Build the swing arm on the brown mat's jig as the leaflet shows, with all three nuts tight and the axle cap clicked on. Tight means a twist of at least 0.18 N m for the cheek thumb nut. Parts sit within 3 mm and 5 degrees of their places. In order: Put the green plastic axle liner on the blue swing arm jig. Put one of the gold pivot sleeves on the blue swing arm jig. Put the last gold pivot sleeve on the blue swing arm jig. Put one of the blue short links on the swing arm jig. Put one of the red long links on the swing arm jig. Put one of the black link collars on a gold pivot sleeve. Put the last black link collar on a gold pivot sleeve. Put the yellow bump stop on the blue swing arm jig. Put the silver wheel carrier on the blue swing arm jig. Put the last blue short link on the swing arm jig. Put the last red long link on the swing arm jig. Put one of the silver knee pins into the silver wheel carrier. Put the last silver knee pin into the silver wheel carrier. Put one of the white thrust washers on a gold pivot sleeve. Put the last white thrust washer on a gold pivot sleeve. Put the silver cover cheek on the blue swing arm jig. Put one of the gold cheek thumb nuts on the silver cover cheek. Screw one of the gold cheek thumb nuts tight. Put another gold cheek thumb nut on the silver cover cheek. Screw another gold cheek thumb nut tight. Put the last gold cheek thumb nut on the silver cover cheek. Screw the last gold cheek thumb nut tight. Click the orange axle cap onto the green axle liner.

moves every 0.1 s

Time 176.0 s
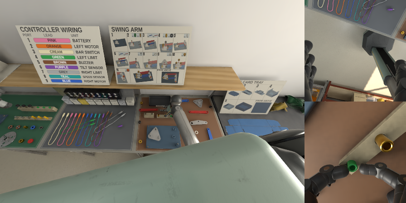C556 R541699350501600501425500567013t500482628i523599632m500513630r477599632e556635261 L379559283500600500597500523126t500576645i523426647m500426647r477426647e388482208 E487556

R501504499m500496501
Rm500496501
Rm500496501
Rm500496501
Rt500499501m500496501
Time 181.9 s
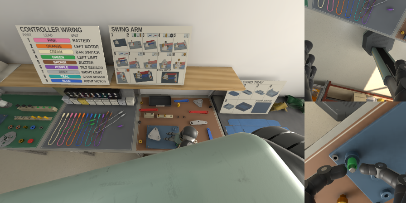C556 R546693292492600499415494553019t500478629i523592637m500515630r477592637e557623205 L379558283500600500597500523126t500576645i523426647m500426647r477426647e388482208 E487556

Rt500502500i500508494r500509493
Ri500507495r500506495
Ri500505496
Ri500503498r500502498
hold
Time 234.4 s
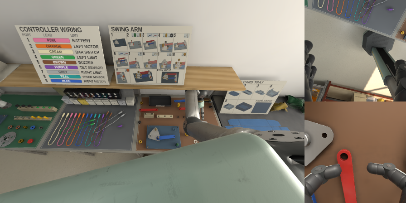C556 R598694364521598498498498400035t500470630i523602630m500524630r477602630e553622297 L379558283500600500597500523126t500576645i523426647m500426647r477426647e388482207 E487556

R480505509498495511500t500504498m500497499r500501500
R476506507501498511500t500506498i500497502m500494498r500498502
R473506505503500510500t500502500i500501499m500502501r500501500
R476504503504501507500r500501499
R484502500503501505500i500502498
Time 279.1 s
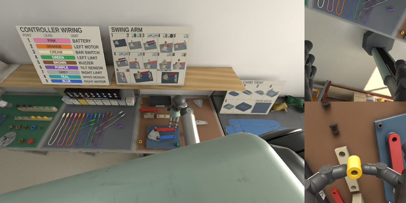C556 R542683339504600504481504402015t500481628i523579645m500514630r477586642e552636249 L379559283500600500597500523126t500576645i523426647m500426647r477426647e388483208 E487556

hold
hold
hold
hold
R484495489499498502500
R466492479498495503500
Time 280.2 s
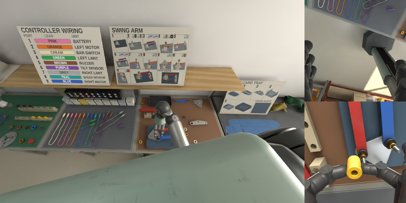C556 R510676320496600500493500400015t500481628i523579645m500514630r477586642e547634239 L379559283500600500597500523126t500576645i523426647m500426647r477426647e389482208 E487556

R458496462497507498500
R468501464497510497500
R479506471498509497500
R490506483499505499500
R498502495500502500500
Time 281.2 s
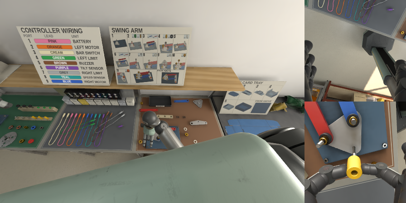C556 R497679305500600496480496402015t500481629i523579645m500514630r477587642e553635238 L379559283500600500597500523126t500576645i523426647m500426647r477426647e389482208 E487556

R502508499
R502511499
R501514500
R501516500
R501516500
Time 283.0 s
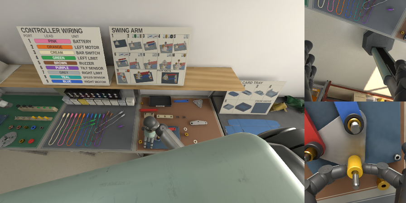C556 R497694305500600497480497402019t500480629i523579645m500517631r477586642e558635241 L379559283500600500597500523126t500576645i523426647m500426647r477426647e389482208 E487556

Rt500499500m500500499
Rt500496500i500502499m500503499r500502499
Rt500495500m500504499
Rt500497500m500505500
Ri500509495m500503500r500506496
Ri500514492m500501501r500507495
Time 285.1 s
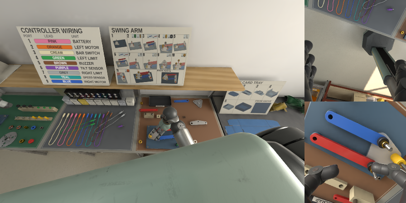C556 R526678314498600499414498449046t500467629i523598633m500531631r477599632e560634231 L379559283500600500597500523126t500576645i523426647m500426647r477426647e388482208 E487556

R557503516500547498500
R557507516500546498500
R556513515500545499500r500503498
R555517515500544499500
R556518515500544498500r500504496
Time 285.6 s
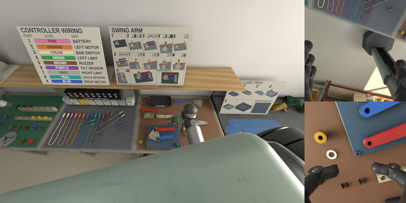C556 R556684323499600499406499533047t500467629i523598633m500531631r477601631e560634232 L379559283500600500597500523126t500576645i523426647m500426647r477426647e388482208 E487556

R555518515500543498500
R555519515501543499500
R554519515501543499500
R554518515500543499500
R553517515500542498500
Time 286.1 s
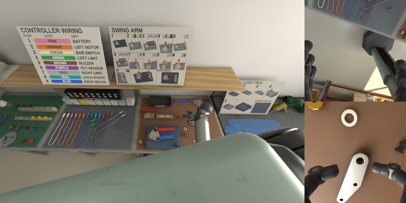C556 R586694331499600500461500592047t500467629i523598633m500531631r477603629e559636244 L379559283500600500597500523126t500576645i523426647m500426647r477426647e388482208 E487556

R546515513501536498500
R535512509501527499500
R519506505500514499500
R506501501500504499500
hold
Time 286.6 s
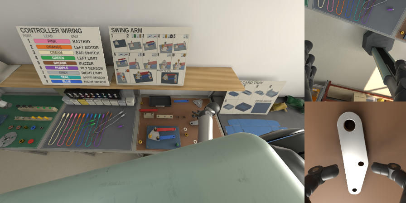C556 R598699334500600500493500600047t500467629i523598633m500531631r477603629e560636254 L379558283500600500597500523126t500576645i523426647m500426647r477426647e388482207 E487556

hold
hold
R500500500
R500502501
R501505502
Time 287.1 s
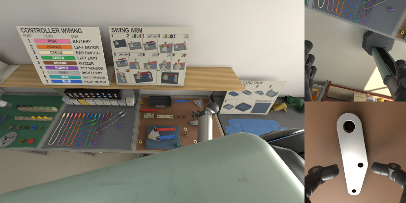C556 R598699335501600500493500600047t500467629i523598633m500531631r477603629e560636254 L379558283500600500597500523126t500576645i523426647m500426647r477426647e388482208 E487556

R501508502
R500509501
R500507500
hold
Ri500506495
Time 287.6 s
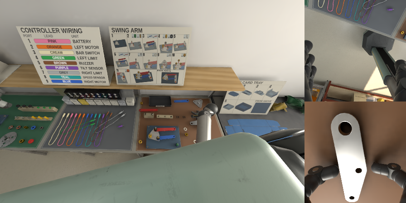C556 R598702336500600501493499600047t500467629i523599633m500531631r477603629e559636256 L379558283500600500597500523126t500576645i523426647m500426647r477426647e388482208 E487556

hold
hold
Rt500502500i500502498m500496500
Rt500504500m500495500
hold
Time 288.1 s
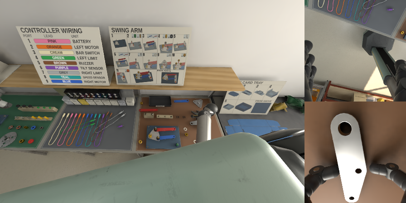C556 R598703336501600500493500600041t500469629i523601630m500528630r477603629e559636256 L379558283500600500597500523126t500576645i523426647m500426647r477426647e388482208 E487556

Rt500505500i500501499m500495500
Rt500501500m500495500
Rm500495500
Rt500503499i500501499m500495498r500499501
Rt500510496i500498501m500486493r500496504
Rt500517493i500495504m500478488r500494505
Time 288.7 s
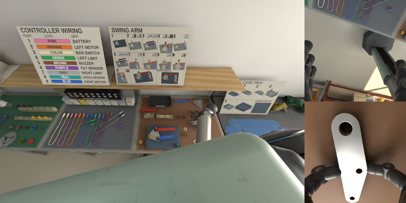C556 R598703336501600500493500600034t500471629i523600632m500523630r477601630e559636256 L379558283500600500597500523126t500576645i523426647m500426647r477426647e388482207 E487556

R501500499t500517492i500493506m500477487r500494505
Rt500518493i500492506m500476487r500494505
Ri500492506m500475487r500494505
Rr500494505
Rt500516492m500474486r500494505
Rr500493505
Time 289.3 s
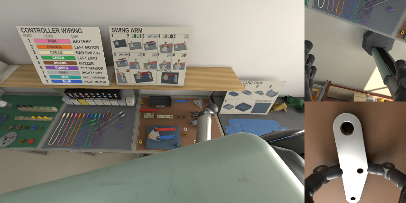C556 R598702336501600502493498600033t500473629i523596635m500524630r477596635e558636256 L379559283500600500597500523126t500576645i523426647m500426647r477426647e388482208 E487556

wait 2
Ri500493505r500493505
R500501498
R500500498
R501499498
R501499498
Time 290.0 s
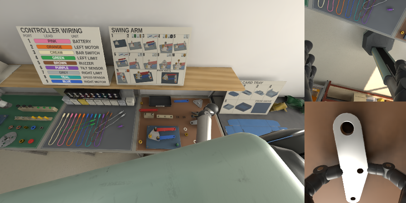C556 R598702336501600502493498600033t500473629i523593637m500524630r477593637e558636255 L379559283500600500597500523126t500576645i523426647m500426647r477426647e388482208 E487556

R500498498
R500497498
R501497499
R500495499500499500500i500496502
R496493497500496500500
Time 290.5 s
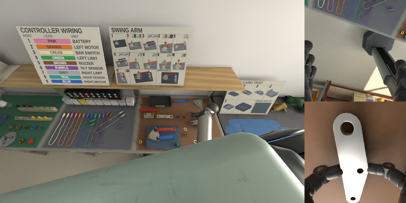C556 R597700335501600501491499600033t500473629i523588640m500524630r477589640e559636255 L379558283500600500597500523126t500576645i523426647m500426647r477426647e388482207 E487556

R489491493500490500500i500496502
R481489489500482501500i500495503
R474486484500475501500i500494503
R468484481500469501500
R464483479501465501500
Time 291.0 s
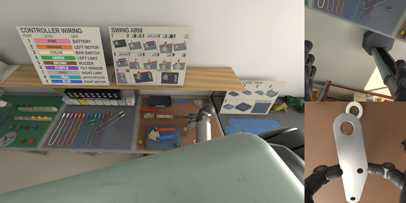C556 R584693328500600501450499586033t500473629i523581644m500524630r477589640e557635243 L379558283500600500597500523126t500576645i523426647m500426647r477426647e388482208 E487556

R462483478501465501500i500497501e496496468
R461483478500465500500e501494469
R462484478500466500500e502493471
R462485477500468500500e503493472
R462488477500471500500e507493475
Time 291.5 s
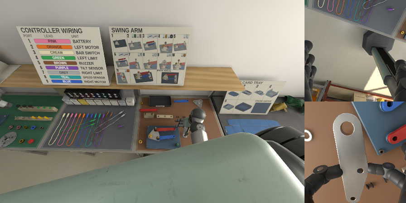C556 R562685316500600502408499539033t500473629i523578645m500524630r477589640e558632226 L379559283500600500597500523126t500576645i523426647m500426647r477426647e388482208 E487556

R464493478499473500500e510493480
R466499479499475501500e510493484
R470504481499478501500e507495488
R475507485499482501500e504496491
R483506489499487501500e501498495
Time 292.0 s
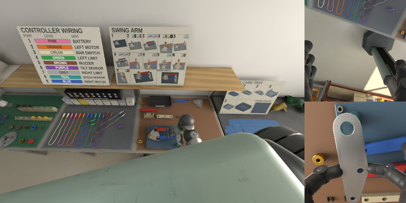C556 R546686306500600500400500498033t500473629i523578645m500524630r477589640e564629217 L379559283500600500597500523126t500576645i523426647m500426647r477426647e388482208 E487556

R491505493499491501500e499498497
R496503496500496501500e498499498
R499501498500499501500e498500499
hold
hold
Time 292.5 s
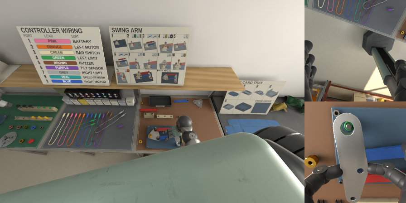C556 R544687305499600499400499492033t500473629i523578645m500524630r477589640e564628216 L379559283500600500597500523126t500576645i523426647m500426647r477426647e388482208 E487556

hold
R501501500
R501504500
R501505500501500501500
R501506499
R501506499
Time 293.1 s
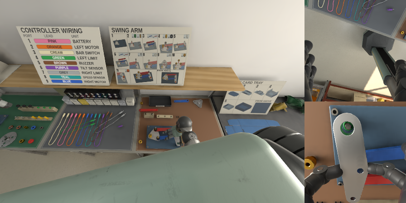C556 R544690305498600500400498493033t500473629i523578645m500524630r477589640e563628216 L379559283500600500597500523126t500576645i523426647m500426647r477426647e388482208 E487556

R501506499
R501508500
R501509500
R501509499
R501507499
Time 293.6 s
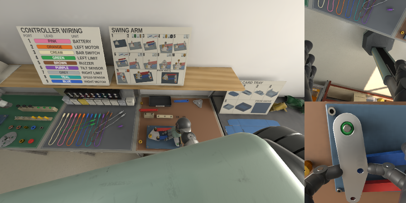C556 R544694305498600500400498493033t500473629i523578645m500524630r477589640e563628216 L379559283500600500597500523126t500576645i523426647m500426647r477426647e388482208 E487556

R501504499
hold
hold
hold
Rt500508497m500486494
Rt500500501m500499500
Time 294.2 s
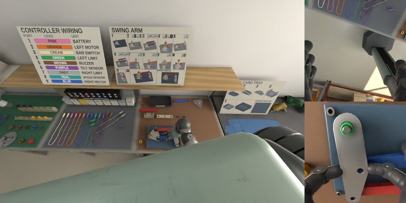C556 R544696305498600500400498493033t500473629i523578645m500524630r477589640e563628216 L379559283500600500597500523126t500576645i523426647m500426647r477426647e388482208 E487556

Rt500499500m500500501
Rm500500499
Rt500499499m500500499
Rm500500499
Rt500496500m500503500
Rt500496500
hold
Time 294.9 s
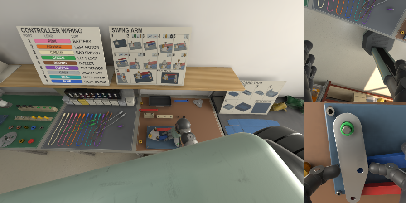C556 R544696305498600500400498493042t500468629i523578645m500528631r477589640e563628216 L379559283500600500597500523126t500576645i523426647m500426647r477426647e388482208 E487556

Rt500499500i500511494r500506495
Rt500501500i500514492r500508494
Ri500514492r500509493
Ri500512492r500509493
Ri500510493r500507494
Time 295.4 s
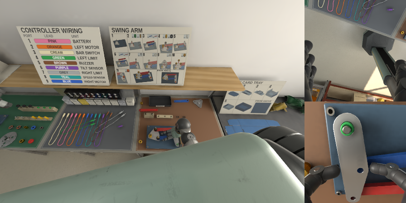C556 R544696305498600500400498493042t500469629i523596635m500529631r477599632e563628216 L379559283500600500597500523126t500576645i523426647m500426647r477426647e388482208 E487556

Ri500508494
R501496499t500505500i500505495m500496500
R501488499t500503500i500502498m500497499
R503485502502509501500t500508498i500499501m500489496r500497503
R505489508506523502500t500502500i500502498m500498500r500501500
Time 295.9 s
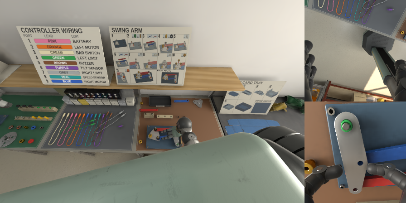C556 R544691306497600502400497503031t500474628i523599632m500522629r477601630e562628216 L379559283500600500597500523126t500576645i523426647m500426647r477426647e388482208 E487556

R507493513509536503500t500502499m500497499
R509494518510543505500t500506498i500499500m500490497r500498502
R511496525508546506500t500500501i500503497m500501501r500501499
R511499533504546506500i500503498r500502498
R509501534501541506500t500498501i500502498
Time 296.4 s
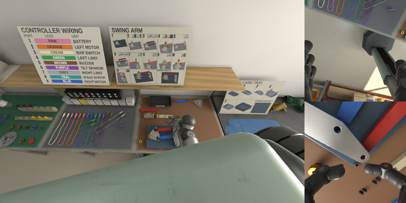C556 R549689320496598518434484574028t500475629i523599632m500522630r477601631e558630219 L379559283500600500597500523126t500576645i523426647m500426647r477426647e388482208 E487556

R508502529500533506500i500504496
R506502519500522504500r500503497
R503500507500510502500
hold
hold
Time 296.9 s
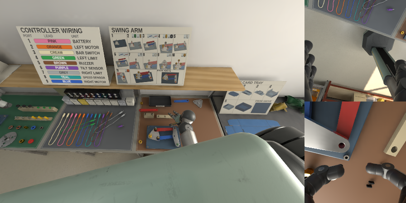C556 R550690326496598518458482589030t500475629i523602629m500523630r477601631e554632227 L379558283500600500597500523126t500576645i523426647m500426647r477426647e388482208 E487556

hold
L502500500
Re507505503 L502503500
R501499500e512509503 L501507499e500508501
Re517515504 L501511499e501513501
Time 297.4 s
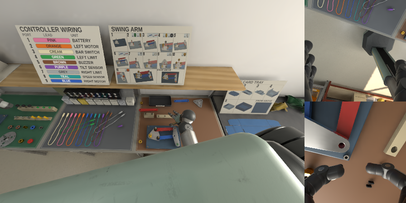C556 R550688327496598518458482589031t500475629i523602629m500523630r477601631e556631227 L379559283500600500597500523126t500576645i523426647m500426647r477426647e388481208 E487556

Re518517504 L502513499e502515501
Re518517504 L502514499e501516500
R501499500e518519504 L502517498e500519500
Re518520505 L501518499e500520501
Re516519506 L501518499e500519501
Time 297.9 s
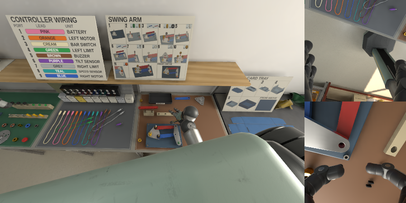C556 R550677327496598519458482589031t500475629i523602629m500523630r477601631e566632229 L379559283500600500597500523126t500576645i523426647m500426647r477426647e388481208 E487556

R501500500e513518506 L501517499e500518501
Re511516506 L502515499e500516501
Re509514505 L502513499e501514501
R501500499e506511504 L502510499e501510501
Re503507503 L501506499e500507501
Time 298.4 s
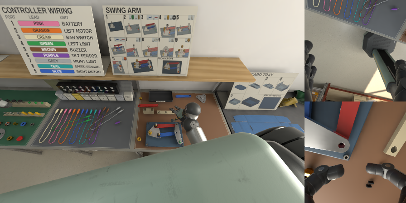C556 R550670327496598519458482589031t500475629i523602629m500523630r477601631e572632232 L379558283500600500597500523126t500576645i523426647m500426647r477426647e388482208 E487556

hold
hold
hold
hold
R516502508500516503500
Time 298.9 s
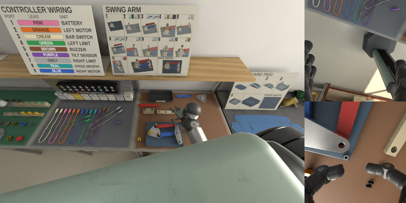C556 R551670327496598519460481590031t500475629i523602629m500523630r477601631e572632232 L379558283500600500597500523126t500576645i523426647m500426647r477426647e388482208 E487556

R533505518500533506500
R542507523501543508500
R545507525501547508500
R545507526501548509500
R541506528501548509500
